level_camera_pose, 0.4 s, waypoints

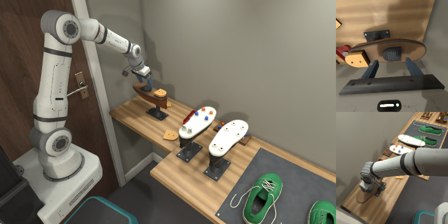R -131 584 1049, 22 94 25, -76 0 65, 77. Camera 778, -1 60 80, 100 1 0
R467646512522594525424500565077

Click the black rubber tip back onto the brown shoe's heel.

R467653512521594525424499565078
